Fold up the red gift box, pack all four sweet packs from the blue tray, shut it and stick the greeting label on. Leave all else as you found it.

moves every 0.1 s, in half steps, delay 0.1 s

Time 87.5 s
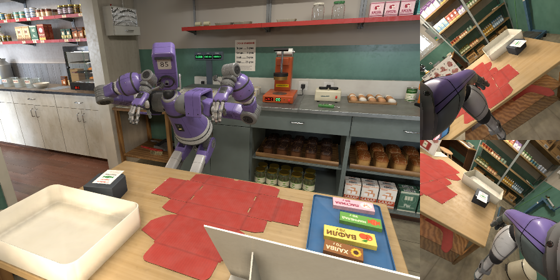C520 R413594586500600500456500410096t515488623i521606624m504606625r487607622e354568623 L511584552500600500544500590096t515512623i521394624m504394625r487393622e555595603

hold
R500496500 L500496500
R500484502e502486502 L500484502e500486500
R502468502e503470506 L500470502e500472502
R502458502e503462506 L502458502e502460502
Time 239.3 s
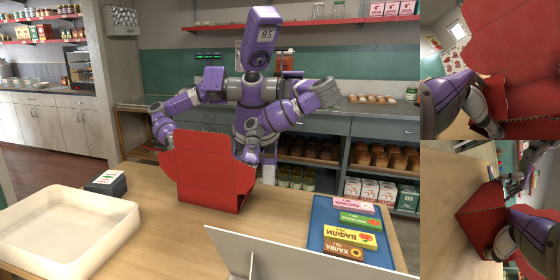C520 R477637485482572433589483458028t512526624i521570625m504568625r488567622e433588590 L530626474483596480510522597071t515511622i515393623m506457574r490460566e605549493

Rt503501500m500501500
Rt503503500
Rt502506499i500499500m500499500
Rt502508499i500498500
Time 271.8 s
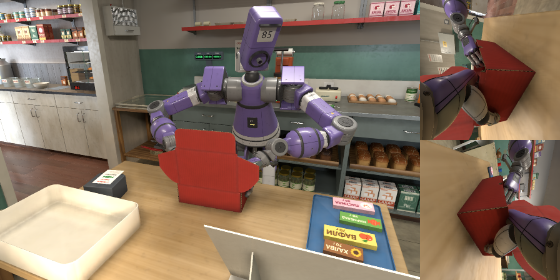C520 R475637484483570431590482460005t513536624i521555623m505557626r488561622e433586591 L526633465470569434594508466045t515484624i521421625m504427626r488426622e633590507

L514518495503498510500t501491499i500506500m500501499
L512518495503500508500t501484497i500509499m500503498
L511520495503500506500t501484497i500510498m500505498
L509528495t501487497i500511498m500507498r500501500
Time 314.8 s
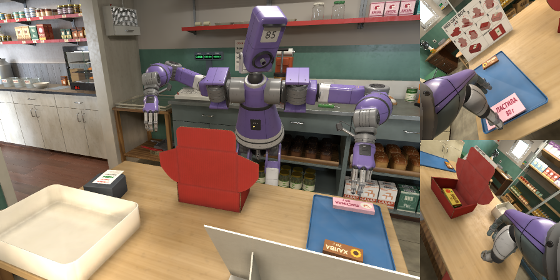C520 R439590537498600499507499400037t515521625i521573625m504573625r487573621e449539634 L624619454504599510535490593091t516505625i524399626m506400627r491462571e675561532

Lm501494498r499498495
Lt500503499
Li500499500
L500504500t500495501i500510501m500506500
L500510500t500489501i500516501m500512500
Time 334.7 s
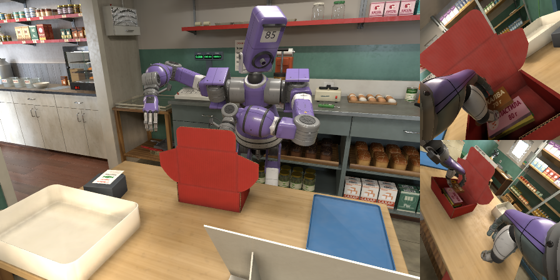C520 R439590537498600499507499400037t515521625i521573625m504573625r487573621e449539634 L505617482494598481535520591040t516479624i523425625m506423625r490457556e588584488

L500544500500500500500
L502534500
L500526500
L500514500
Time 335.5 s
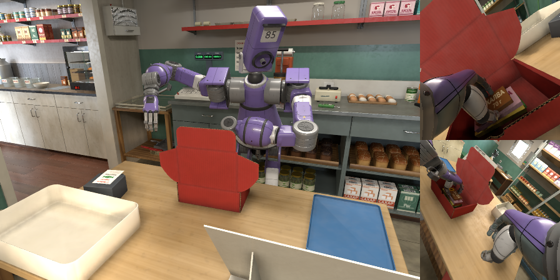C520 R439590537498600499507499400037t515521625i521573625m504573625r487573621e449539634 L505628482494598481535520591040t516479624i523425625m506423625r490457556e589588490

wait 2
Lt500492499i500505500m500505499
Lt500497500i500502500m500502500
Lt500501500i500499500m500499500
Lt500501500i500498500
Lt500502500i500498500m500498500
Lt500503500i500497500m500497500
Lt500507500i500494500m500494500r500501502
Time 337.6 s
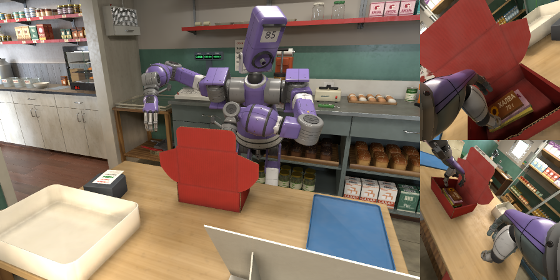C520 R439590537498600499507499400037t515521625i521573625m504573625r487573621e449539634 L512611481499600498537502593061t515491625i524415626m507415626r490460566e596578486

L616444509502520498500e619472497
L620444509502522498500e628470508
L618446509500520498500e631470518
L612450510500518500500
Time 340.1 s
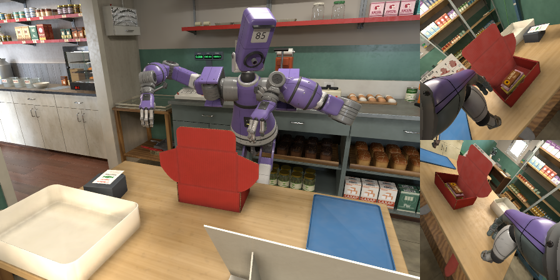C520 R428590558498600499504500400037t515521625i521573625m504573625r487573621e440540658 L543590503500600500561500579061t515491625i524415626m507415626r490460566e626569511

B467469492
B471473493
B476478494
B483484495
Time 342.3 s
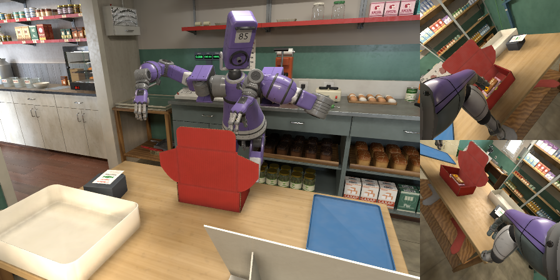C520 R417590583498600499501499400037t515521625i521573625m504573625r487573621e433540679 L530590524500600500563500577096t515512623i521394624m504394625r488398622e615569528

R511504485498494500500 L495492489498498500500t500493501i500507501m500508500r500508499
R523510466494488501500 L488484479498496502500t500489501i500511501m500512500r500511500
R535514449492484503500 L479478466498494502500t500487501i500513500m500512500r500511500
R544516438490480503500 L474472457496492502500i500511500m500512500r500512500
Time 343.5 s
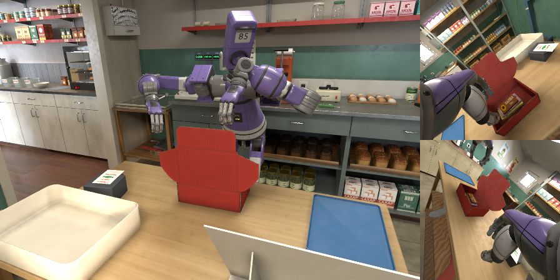C520 R441599548498598479539482410037t515521625i521573625m504573625r487573621e414560649 L516573500496600491549510587036t515481624i521429626m504430625r488429622e596561522

R548518432488478503500 L470466451494490503500t501500500i500501500m500501500e466474495
R548518432488478503500 L470466451494490503500t500499500e464476497
R549518430488478503500 L470464451494490503500t500494499i500502499m500501499e462476497
R548520432490478503500e505548422 L472470451494490503500t500498500i500499500m500499500e462480499
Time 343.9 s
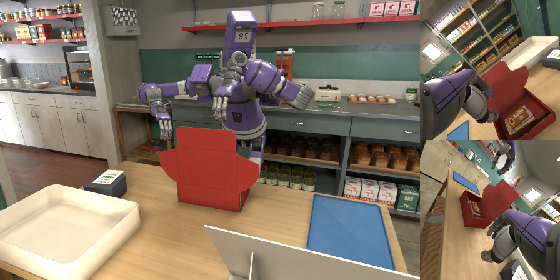C520 R452603533500596471554476419037t515521625i521573625m504573625r487573621e413573632 L509566489495599487542514590031t515478624i521432626m504431625r488430622e588556521

R548518432488476503500e511542423 L472468449494490503500t500499500i500499500m500499500e462480499
R549516430488476503500e517538425 L471468447494490503500e462478499
R546520432490478503500e521538428 L471484445494492503500e462486501
R546518432488480503500e525534428 L473492441e464490503
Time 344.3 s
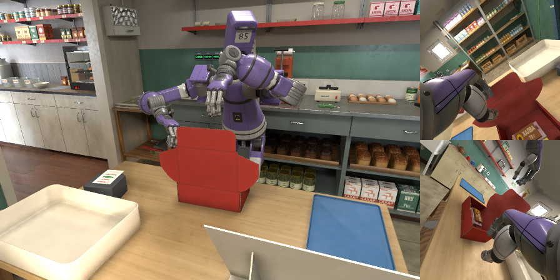C520 R463607518504593464568471432037t515521625i521573625m504573625r487573621e416581615 L503559478494598483535518592030t515476624i521431625m504431625r488430622e580551521

R548518432488478501500e528532430 L475502440498496502500e466494503
R548520432488478503500 L477510440
R544526436488480503500 L481518446
R539536443490482501500 L484526454
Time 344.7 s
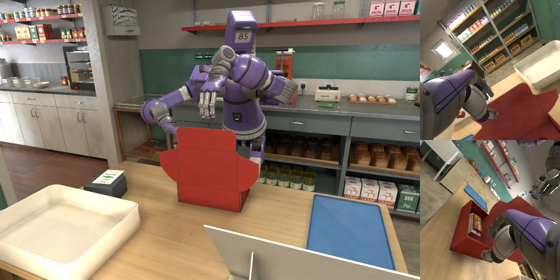C520 R473611502509590457578467447037t515521625i521573625m504573625r487573621e424588600 L498560465494598482533519593030t515476624i521431625m504431625r488430622e572550521

R525544466494490501500 L490530473
R509546487 L497532492
R500532500 L500522500
hold
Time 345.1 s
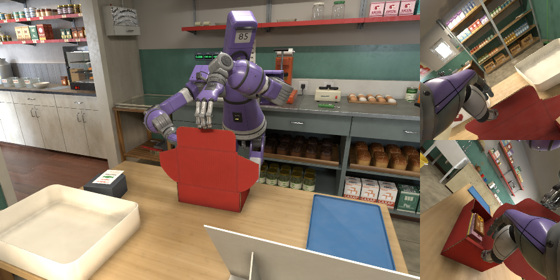C520 R478620496511588455582466453037t515521625i521573625m504573625r487573621e428593596 L496566460494598482533519593030t515476624i521431625m504431625r488430622e571554521

hold
hold
R500516500t500503500i500499501m500498501r500498500 L500508502t500498500i500502500m500502500r500503500
R500530502t500506500i500496501m500496501r500496500 L502514502t500495500i500505500m500505500r500505500
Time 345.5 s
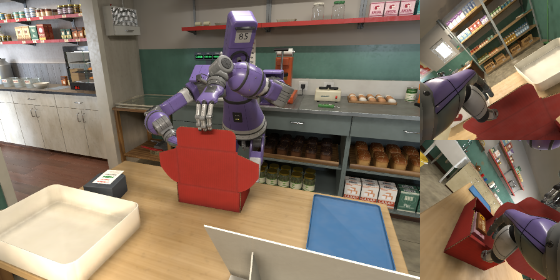C520 R478622496511588454582466453036t515521625i521573625m504572625r487573621e428594597 L496567460493598482533520593029t515475624i521432625m504431625r488431622e571554521

R502538502m500495500r500496500 L502516502r500505500
R502532502t500505500i500493500m500494500r500496500 L500514502t500496500i500505500m500505500r500505500
R502520502t500505500i500493500m500494500r500496500 L500510502t500496500i500505500m500505500r500505500
R500506500t500505500i500493500m500494500r500496500 Lt500496500i500505500m500505500r500505500
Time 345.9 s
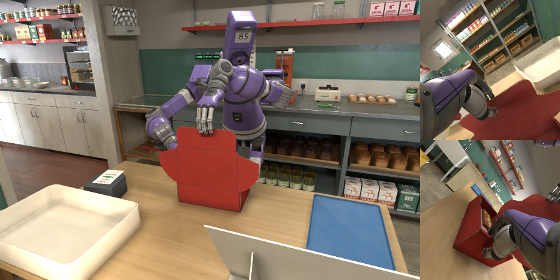C520 R478628497511588454582466453022t515528625i521565626m504565626r487568621e429597598 L496570461493598482533520592017t515470624i521438625m504438625r488438622e572556521

Rt500504500i500493500m500494500r500496500 Lt500496500i500505500m500505500r500506500
Rt500505500i500493500m500494500r500501500 Lt500496500i500505500m500505500r500506500
Rt500505500i500493500m500494500 Lt500496500i500505500m500505500r500506500
Rt500503500i500492499m500499499 Lt500496500i500506500m500505500r500506500
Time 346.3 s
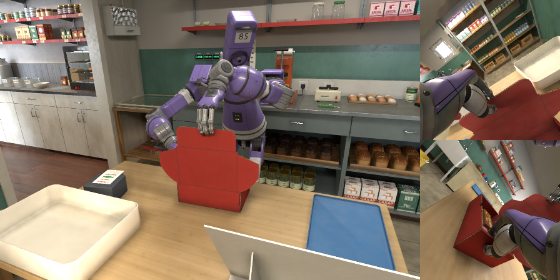C520 R478628497511588454582466453010t515533625i521557626m504560627r487567621e429597598 L496570461493598482533520593006t515465624i521444626m504444625r488445622e572556521

Rt500504498i500496498m501496498 Lt500496500i500506500m500505500
Rt501511496i500495497m501494497r500499500 L502500502496502500500m500504500r500501499
Rt502517494i499492496m501492497r500498500 L507504517484500505500t500494498i499503498m500501499r500503499
Ri499491497 L513508535471500511500t501487495i499506497m500501498r500503499
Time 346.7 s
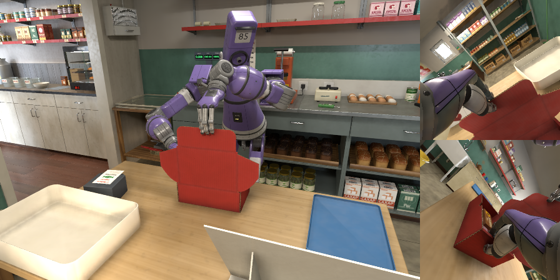C520 R478629497511588454582466453007t515535624i521555625m504560626r487567621e429597598 L497570462492597476533525591000t515463625i521449626m504448626r487447622e575558520

Ri499491497r500498499 L518516546461500514500t502483493i499508496m500503498r500503499
Rr500497499 L518526548456500516500m500504498r501504498e570546502
L518536546456500516500i499510496m501505498r501505498
Rr500499500 L514548539459500514500t501487495r501506497
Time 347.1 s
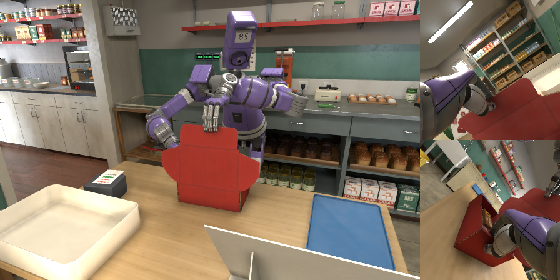C520 R478629497511588454582466453007t514535624i521554625m505559626r487566621e429597597 L500572471481583447528556578000t516459623i521447626m504446625r487446623e589567521

L511560531459498514500t501488496i499512495m501506497
L510572523456498516500t501487495i499512495m500506497r501505498
L507574515456500516500
L503576506456500516500e512570525
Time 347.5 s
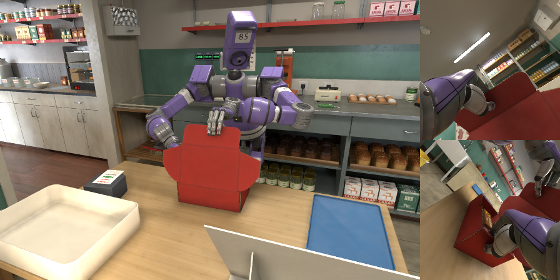C520 R478629497511588454582466453007t514535624i521554625m505559626r487567621e429597597 L502581477472558423519582554000t515458622i521446626m504445626r487445623e596582525

L500578498456498516500e502566524
Rt503516494r501498499 L497578490459498514500e490564523
L494580481459500514500e478560522
L492576475459500514500e464552521
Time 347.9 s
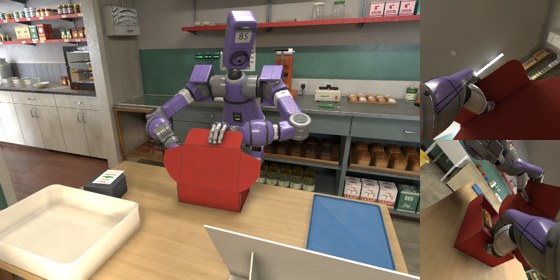C520 R478628497510588454582466453006t514536624i521554625m505559626r488567621e429597597 L502591476467525409508597524000t515456622i522445626m504444626r487443623e595594529

L489572469461500514500e450546518
Rt507513496i499490496m500491496 L487568465469500509500
Rt509510497i499487495m500490495 L492538477498500498500
Ri499487495r500499500 L503502494525496490500
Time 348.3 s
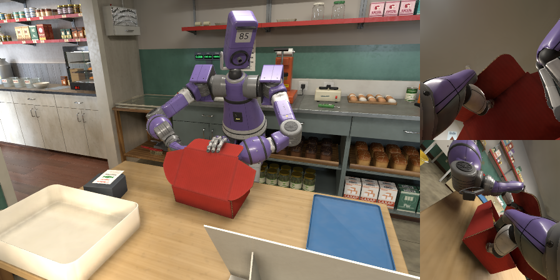C520 R478628496511588454582466453004t513540622i521559627m504560627r488566621e429596597 L500597473465504406502600503000t515453620i522441627m504440628r486439625e589600531

Ri500485494 L510476505541496486500
Ri499484493 L509460509548496484500i498514495m501510496e535460485
L507448507548498482500e524448480
Ri499488495r500499500 L502444504546500484500t502489496i499511496m500506497r501507497e510442477
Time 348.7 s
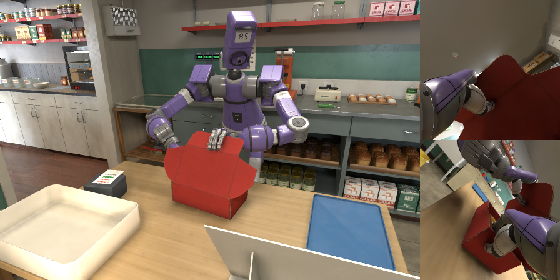C520 R478629497510588455582466453005t514537623i520555625m504559626r488566621e429597598 L502591475469538413513592536000t515457622i521446626m504445626r487444624e596592528

L500444502543500486500
Rt508515495i500492497m500493497 L498450502537500487500t502486495r500503499
L498470502523500492500
Lt502484494
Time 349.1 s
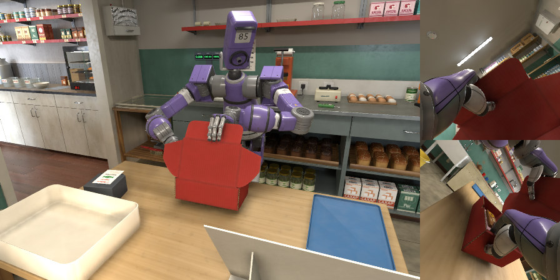C520 R478628497510588454582466454006t514535624i521554625m504558625r488566621e429597598 L502583476473562426521579558000t515459623i521446626m503445626r487445623e595582525

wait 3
L500498502
Lm501503499
hold
L502498502
Rt509516494r500498500 Lt503483493
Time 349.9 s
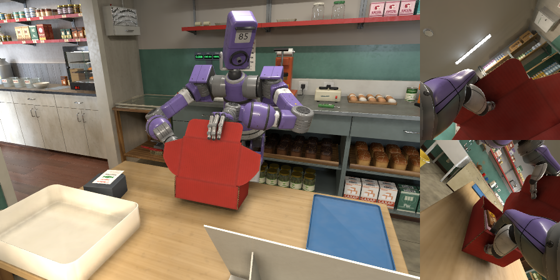C520 R478629497511588454582466454006t514535624i521554625m504558625r488566621e429597598 L502582476474562426521579558000t515458623i521446626m504445626r486445623e595582525

hold
L500500500
R498502496504500496500 L495502491504500498500
R497502494511500495500 L492504481510500497500
R497502492512502495500 L490506475510500497500i499510497r501502499
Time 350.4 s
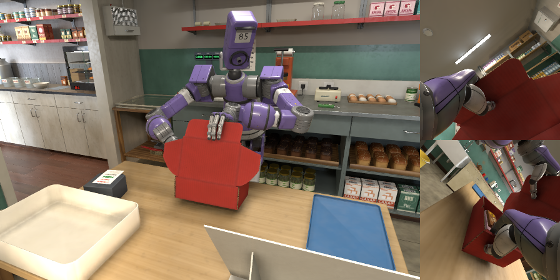C520 R478629496512589456582466453006t515535624i521554625m504558625r488565621e430596596 L501583475474564427522577560000t515458623i521446626m504445626r486445623e594581524

R497502492511502495500t508516495r500497499 L492506475511500495500
R497502492511500495500 L492506477512500495500
R497502492511500495500 L492506477512500497500
R497502492512502495500 L490506475510500497500e488484495
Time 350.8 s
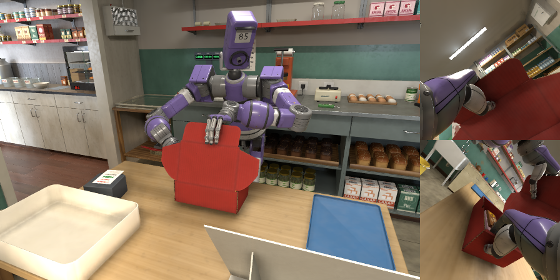C520 R477629495515592464581468450006t515535624i521554625m504558625r488565621e432596592 L499585470476571433524571567000t515458623i521446627m504445627r487444623e592580523

R497502494510502497500 L492506477511500495500
L492500477515500493500
R498500500502500498500 L492494479521500494500
R500500500 L494492479523500494500
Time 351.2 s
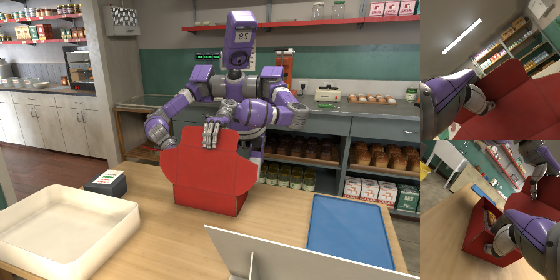C520 R477630494516594469580469448006t515535624i521554625m504559626r488565621e433595590 L497586465479578441527563573000t515458623i521446627m504445627r487444623e588576522

L494492479523500492500
R500500500500502500500 L494492477521502492500i499510496m500503499r500502500
L492494477521502492500
L492494477523500492500
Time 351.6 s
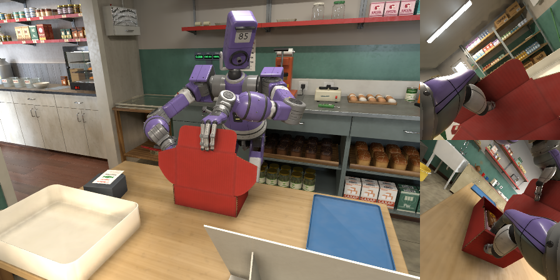C520 R477630494517594470580469448006t515535624i521554625m504559626r488565621e433595590 L496585460484588455531548582000t515458623i521446627m504444627r487444624e583570521

L494494481521500494500
Rt509516495i499493498 L497494488512500497500
hold
hold
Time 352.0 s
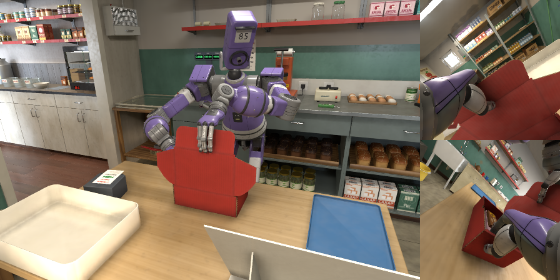C520 R477630494516594470580469448006t515535624i521554625m504559626r488565621e433595590 L495585458487593467533536587000t515458623i521446626m504444627r487444624e578567521

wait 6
Lt501491496i500505498m500502499
Lt499500500i500501500m500501500r500501500
Lt500501500i500499500m500499500r500499500
Lt500501500i500498500m500498500r500498500
